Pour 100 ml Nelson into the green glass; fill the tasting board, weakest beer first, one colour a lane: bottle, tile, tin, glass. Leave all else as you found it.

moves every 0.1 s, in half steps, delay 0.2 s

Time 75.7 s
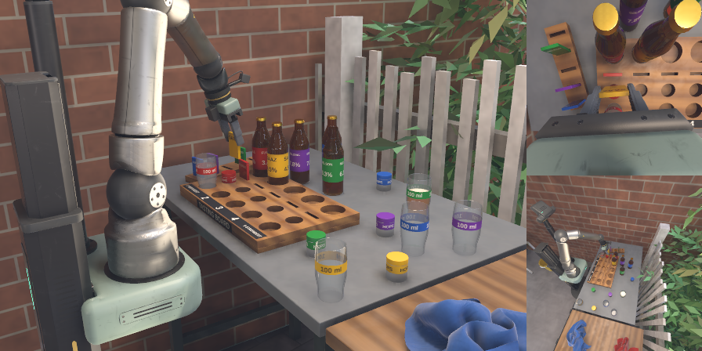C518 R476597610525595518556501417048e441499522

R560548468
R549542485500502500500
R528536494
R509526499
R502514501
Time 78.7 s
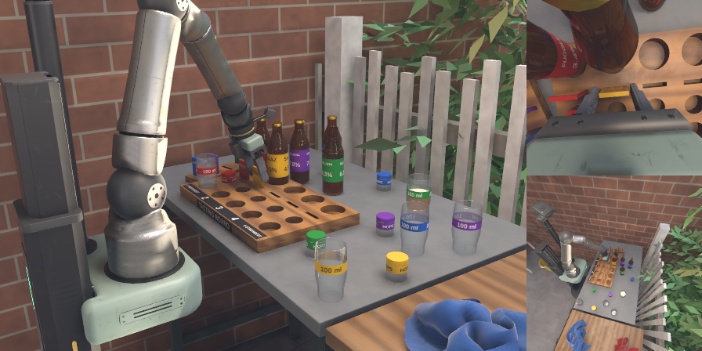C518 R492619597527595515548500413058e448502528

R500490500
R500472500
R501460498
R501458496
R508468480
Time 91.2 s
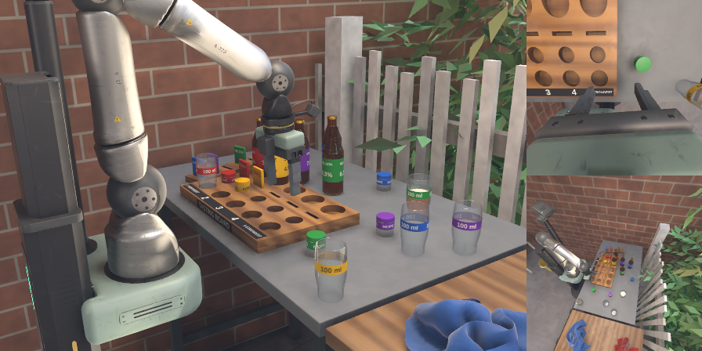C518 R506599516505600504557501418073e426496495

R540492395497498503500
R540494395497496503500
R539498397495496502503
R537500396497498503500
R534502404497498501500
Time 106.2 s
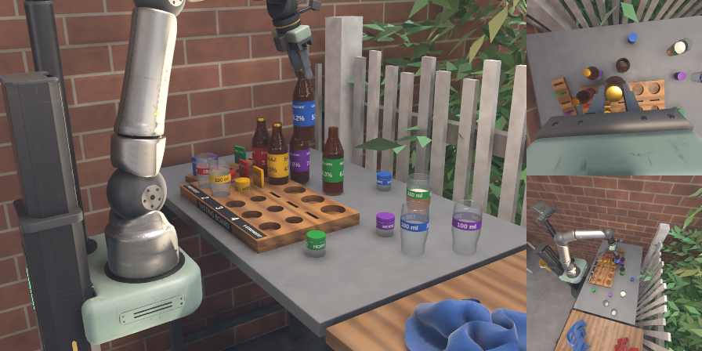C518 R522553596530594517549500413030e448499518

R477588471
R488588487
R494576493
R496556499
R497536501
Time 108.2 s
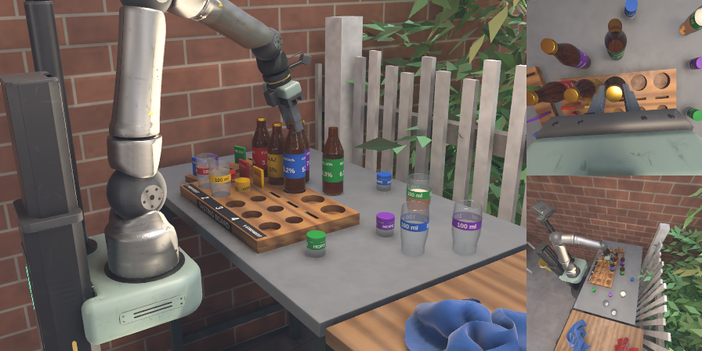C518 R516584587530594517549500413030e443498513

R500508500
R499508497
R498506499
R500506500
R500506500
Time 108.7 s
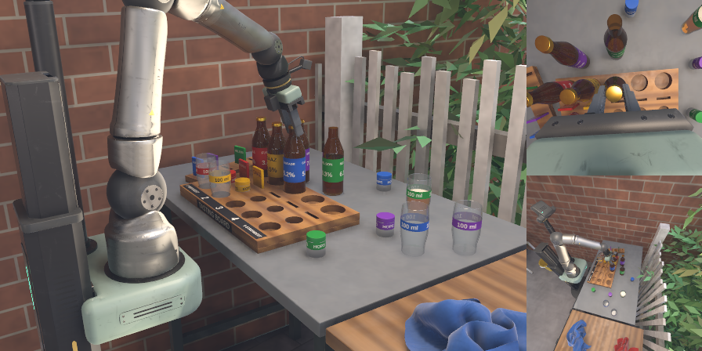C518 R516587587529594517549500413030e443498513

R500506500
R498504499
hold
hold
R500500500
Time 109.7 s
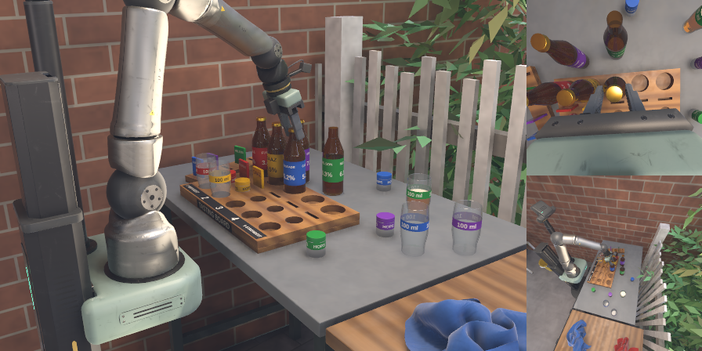C518 R516589587530594517549500413040e444498514

hold
hold
R500490500
R500474500
R498464499
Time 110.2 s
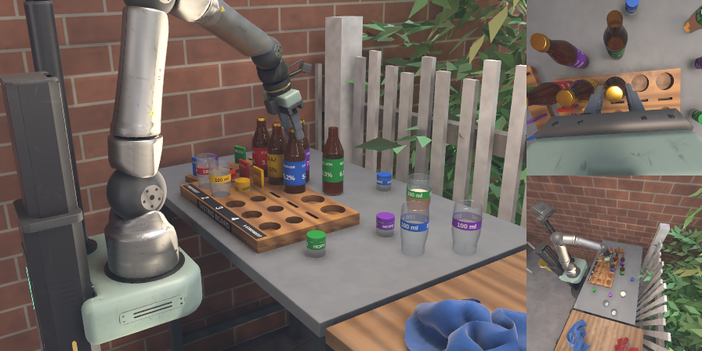C518 R516589587530594517549500413039e444498514

R496460500
R480468507
R454480518499500502500
R429490528499498502500
R412498536497494503500
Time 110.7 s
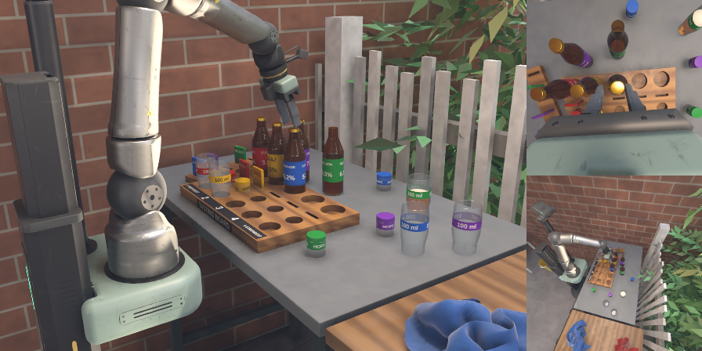C518 R513580588530594517549500413039e441497511

R408506543496492505504
R410520548498492506500
R414532550498490506509
R417542551496490505500
R421546553496490505509
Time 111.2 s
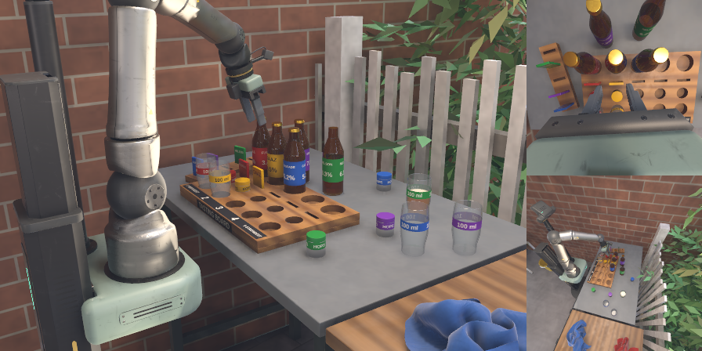C518 R489582599525595517555500416053e437497511

R421546553498490506500
R419544552498490506505
R419544552496490505500
R420542554496492505500
R423538560498492506500
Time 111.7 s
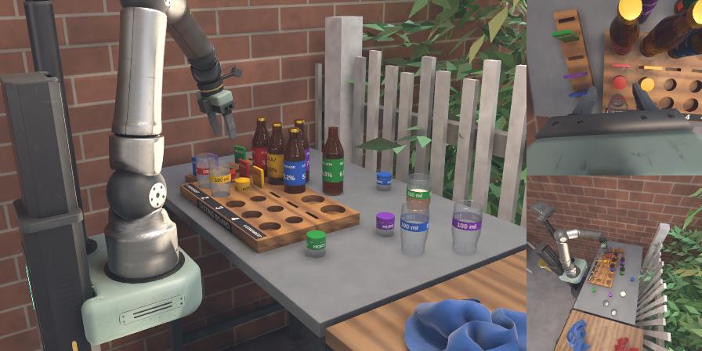C518 R467594613520597515562500422066e440499522

R430534558499492504500
R440530554
R458526541499498502500
R479524522
R493516508
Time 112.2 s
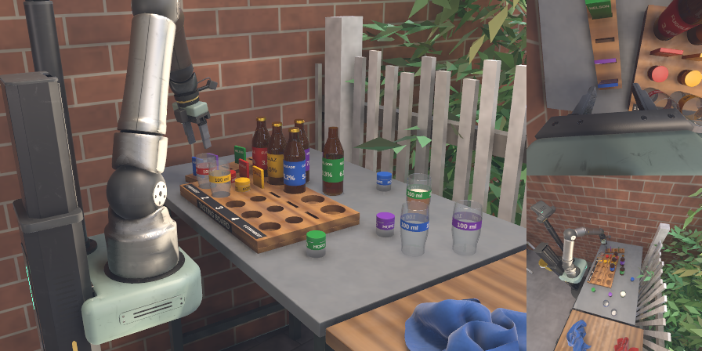C518 R449603627516598514567500425066e442505538

hold
R500502500
hold
hold
hold
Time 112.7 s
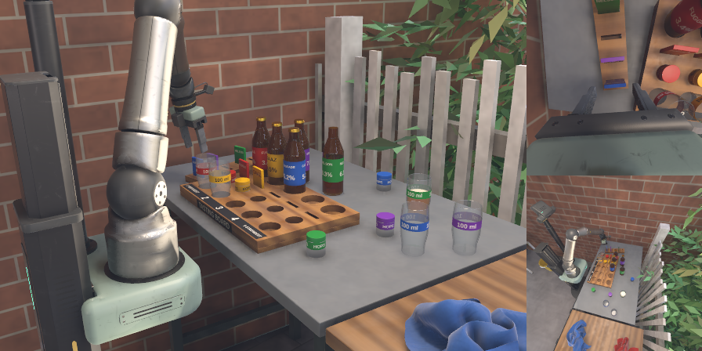C518 R446607630515598514567500426066e442507543

R502510501
R502524501
R501536503
R500540500501498498500
R500540500
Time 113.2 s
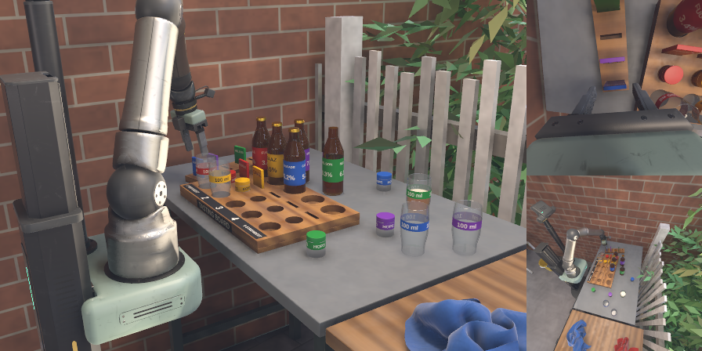C518 R446610630515598514567500426066e443507544

R500534500
R500528500
R500520500
R500510500
hold
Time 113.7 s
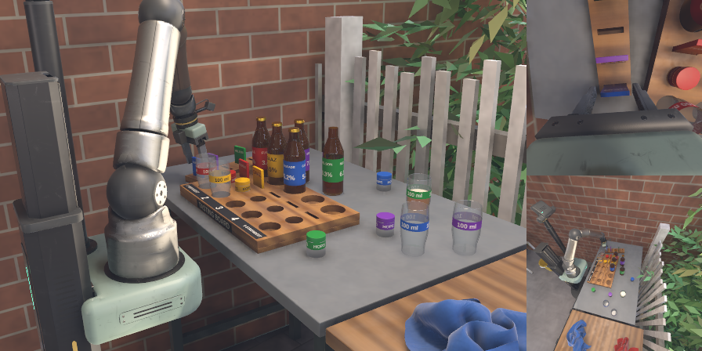C518 R446619631516598514568500426066e443510548

hold
R500500500500500500475
hold
hold
hold
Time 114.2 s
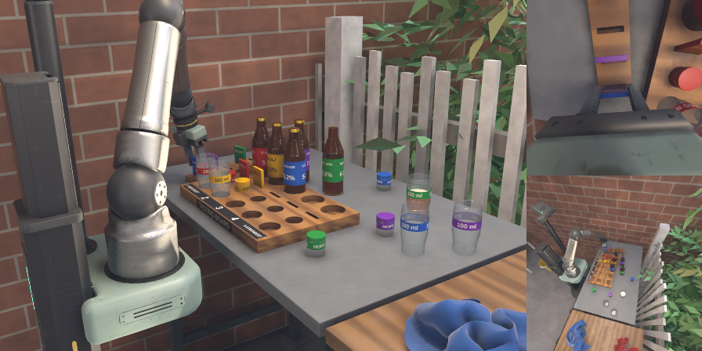C518 R446620631516598514568500426049e443510549

hold
R500500500500500500493
R500500500500500500504
hold
hold
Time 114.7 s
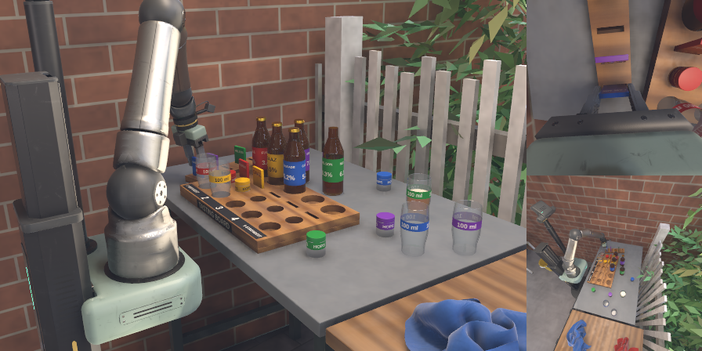C518 R446620631516598514568500426048e443510549

hold
hold
R500484500
R503466499
R511458489
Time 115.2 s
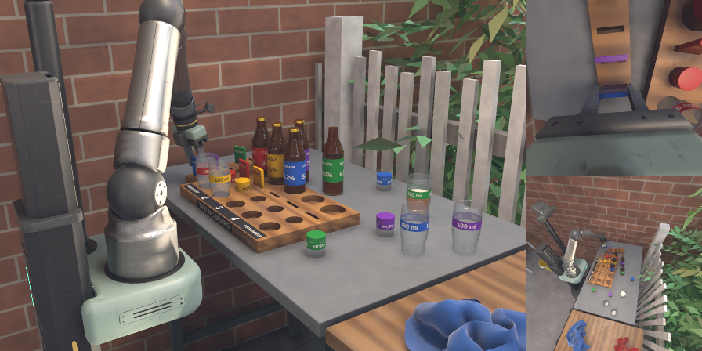C518 R446620631516598514568500426048e443510549

R524460477500502500500
R545454458499504502500
R562448443499506502500
R571446436500508500500
R573450434500508500500
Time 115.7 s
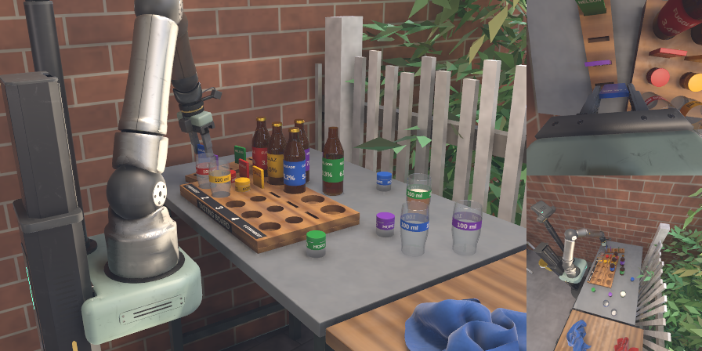C518 R454608624515598514566501425048e443505540

R574454433498510499500
R577460430498510499500
R578470428500510500500
R580482424500510500500
R579494426498510499500
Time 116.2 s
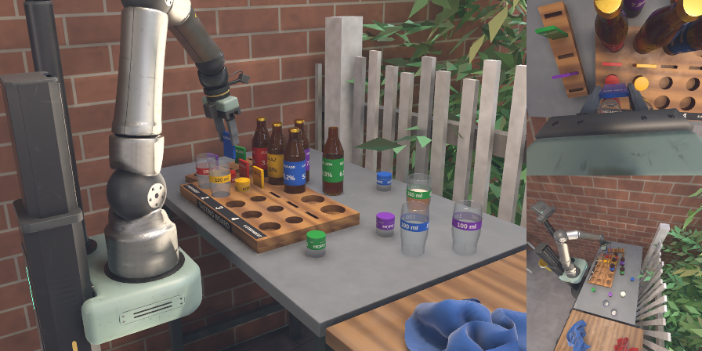C518 R472596607517598513560500420048e441499521

R579504426498510499500
R578522428500510500500
R572540434501508498500
R552564452498506499500
R531574471500504500500
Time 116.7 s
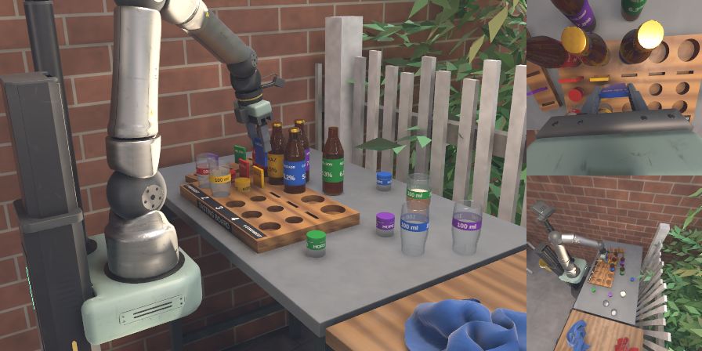C518 R494596586517598512552501415048e440497512

R516564487
R504542495
R500520500
hold
hold
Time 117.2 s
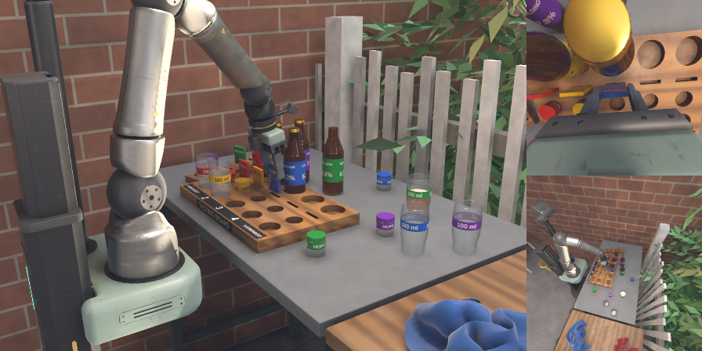C518 R502613579518598511550501413048e447499517

hold
hold
R499502497
R499504497
R499506497
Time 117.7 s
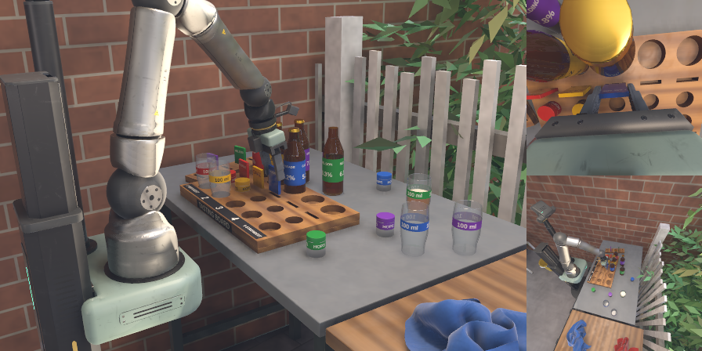C518 R502613579518598511550501413048e447499517

R499510497
R501510498
R500510500
R500510500
R500508500
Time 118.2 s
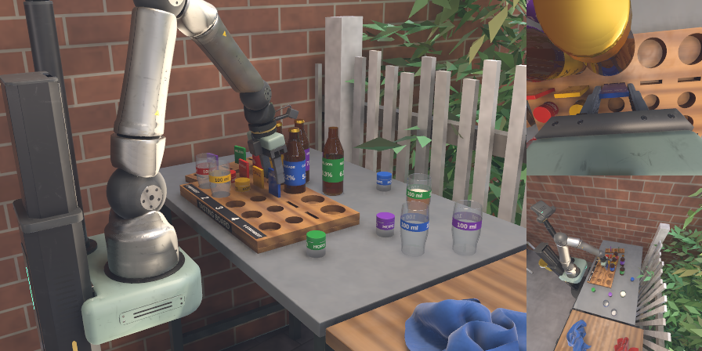C518 R502615578518598511550501413048e448499518

R500508500
R500510500
R500512500
R500510500
R500506500
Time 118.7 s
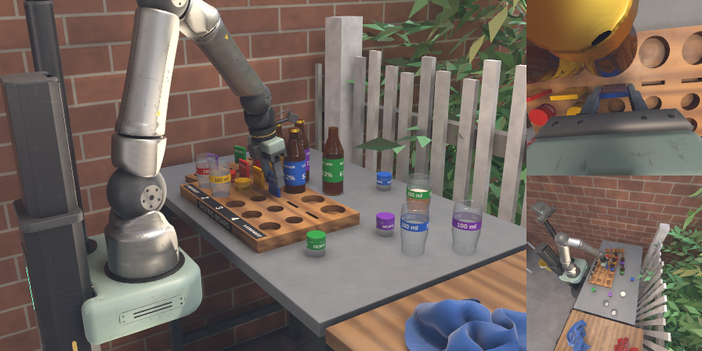C518 R502618578518598511550501413048e449500519

hold
R500502500
hold
hold
R500500500500500500510
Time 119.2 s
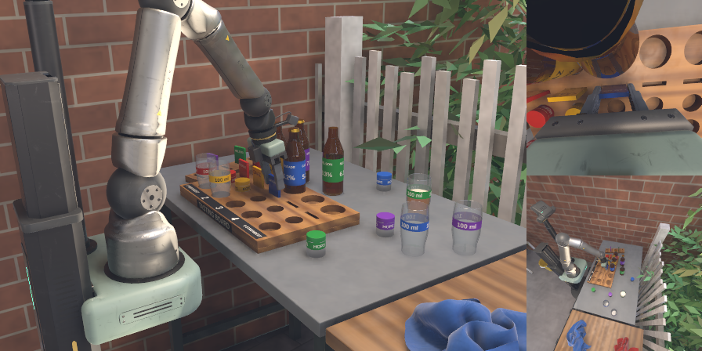C518 R502619578518598511550500413048e450500520

hold
hold
hold
hold
hold
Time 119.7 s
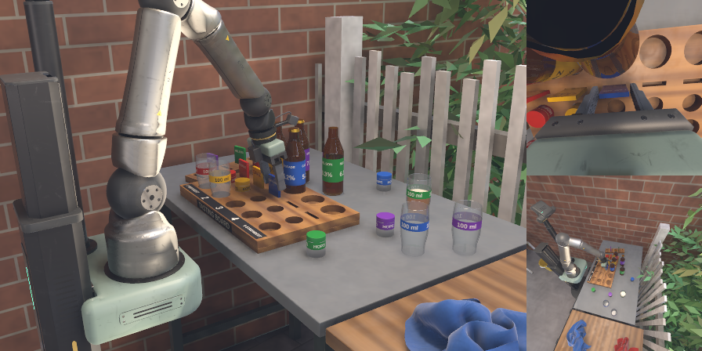C518 R502619578518598511550500413058e450500520

R500490500
R500474500
R500462500
R501456498
R509458482
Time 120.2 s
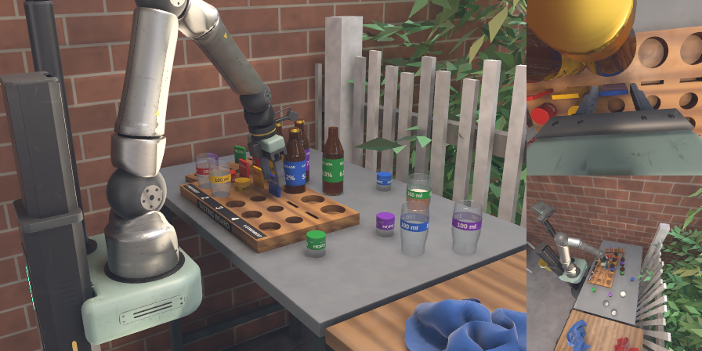C518 R502616578518598511550500413058e448499518

R521466457
R541470441
R562470441
R582474457
R595480484497500501500
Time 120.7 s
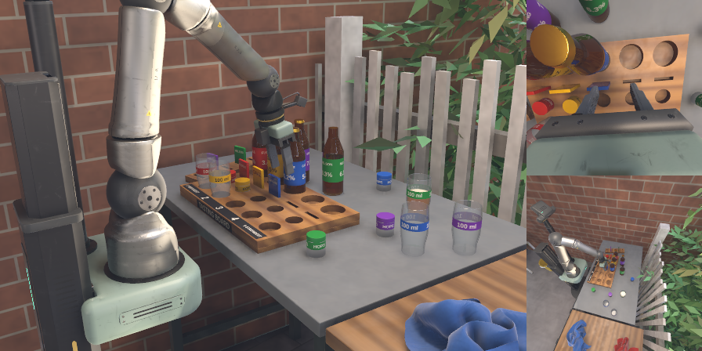C518 R508605569518598511550501413058e443497511

R600488509
R601492527
R597496537499502502500
R594498544
R593500548
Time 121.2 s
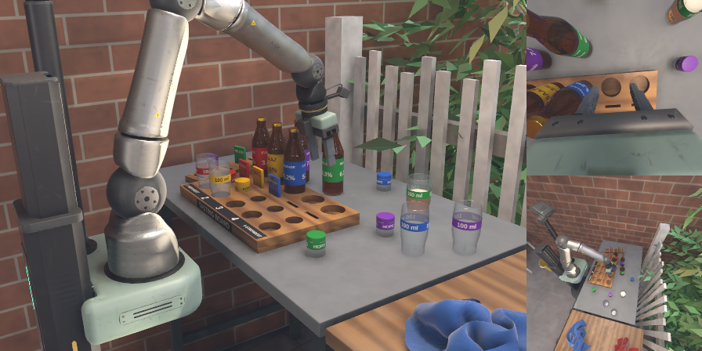C518 R535600569517598510550500413058e456501516

R592502550
R589510553500500500500
R584518559
R577524565500500500500
R571532571
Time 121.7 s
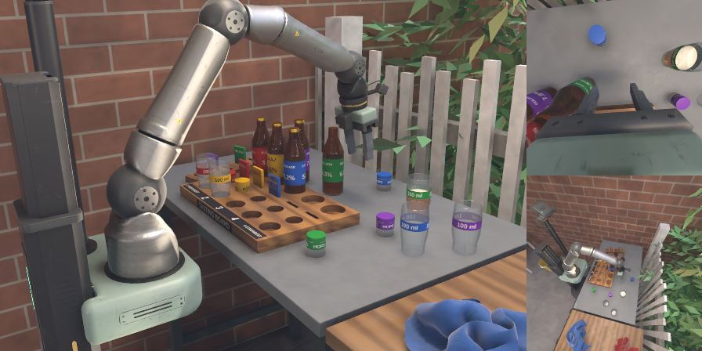C518 R560602582515598509549500413058e477513529

R561536569
R550538563
R535534546
R520528525
R507516509
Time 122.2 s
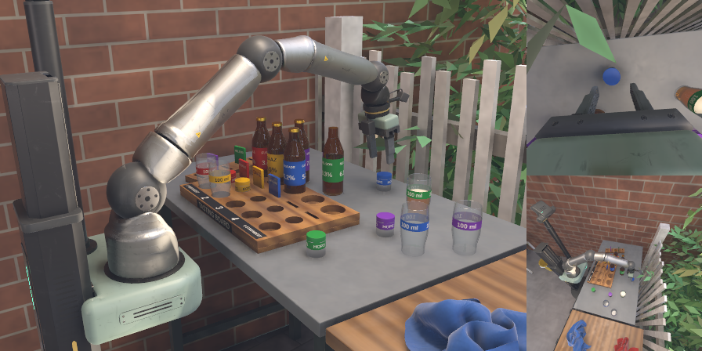C518 R577611600515598509549500413058e494534543

R503506503
R499502502
hold
hold
hold
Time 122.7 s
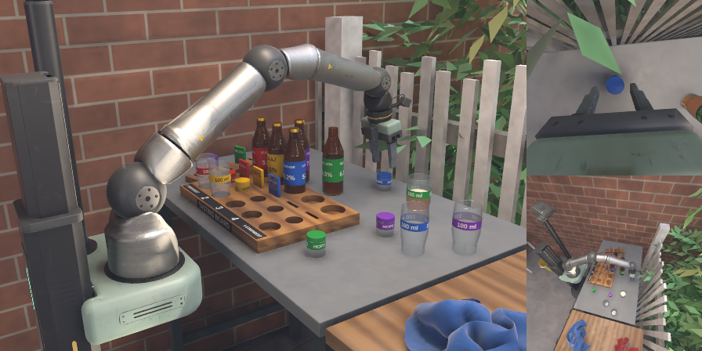C518 R578614602515598509549500413058e497539546

R500514500499500502500
R500528500
R500538500
R499536497
R499532497
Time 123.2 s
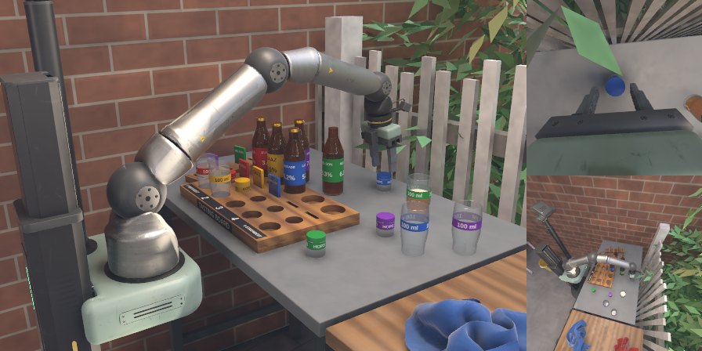C518 R578618602515599509549500413058e497540546

R500524500
R500514500
hold
hold
R500500500498500499478
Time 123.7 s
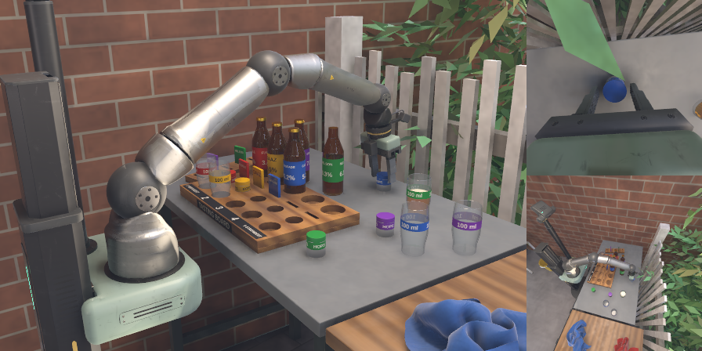C518 R578625602515599509549500413058e498542547

hold
hold
hold
R499500502500500500495
hold
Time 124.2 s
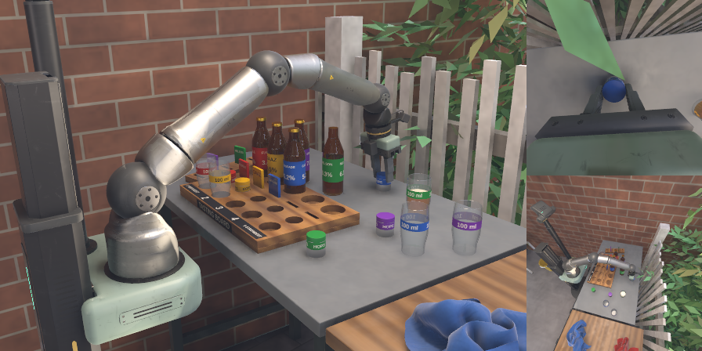C518 R578625602515599508549500413040e498542547

hold
hold
R499490497
R496478490
R483470467
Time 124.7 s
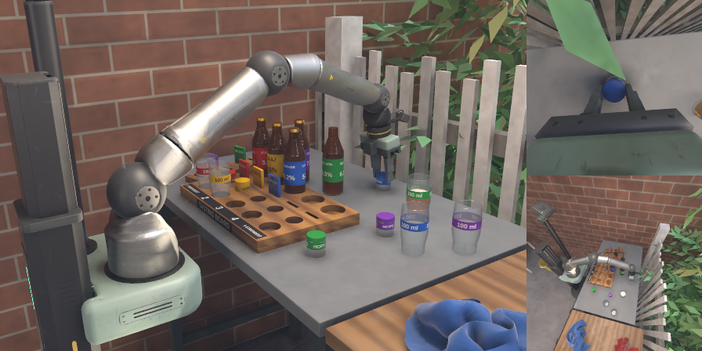C518 R578625602515599508549500413040e498542547

R468468446
R453466430
R443466421
R434468422
R426470427
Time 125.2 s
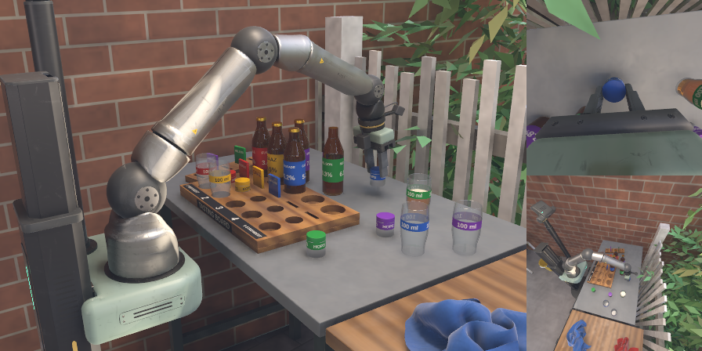C518 R570617589515598508549500413040e491529539

R417474437
R413476444
R410480451
R406482456
R403484462
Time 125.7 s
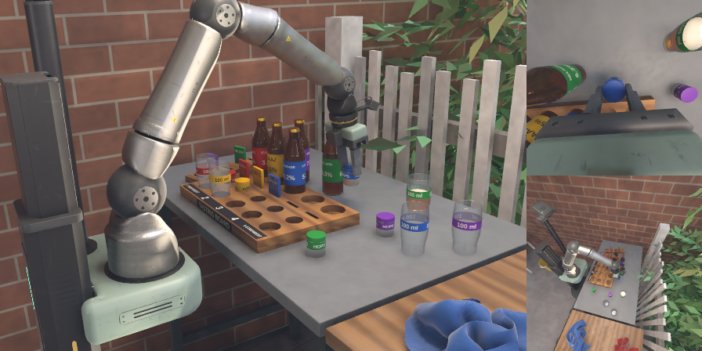C518 R548609571516598508549500413040e473510525

R402486465
R398488470
R397492476
R396496486
R397502500
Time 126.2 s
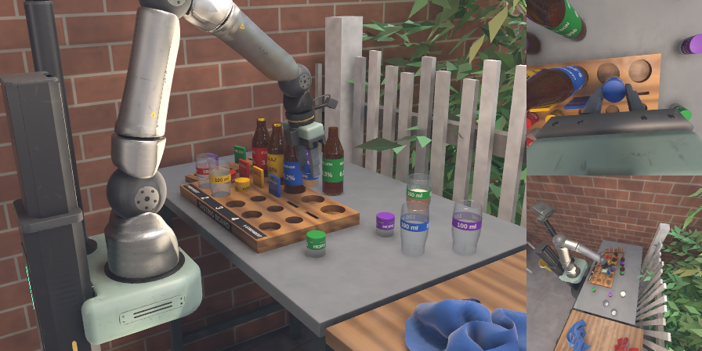C518 R523606562516598508549500413040e451499514

R403512522
R415522541
R434530551
R457534548
R479532530
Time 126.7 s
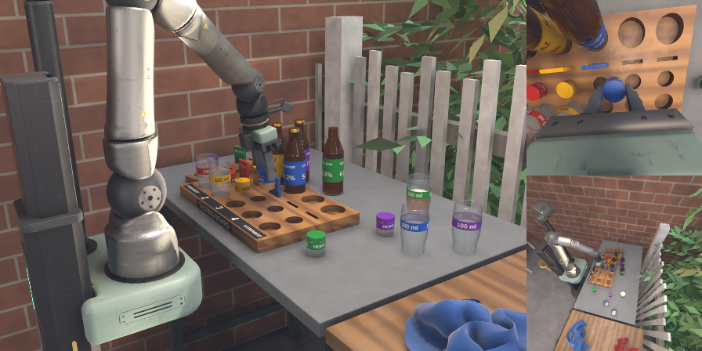C518 R496608565515598508549499413040e437497507

R493526512
R499516502
hold
hold
hold
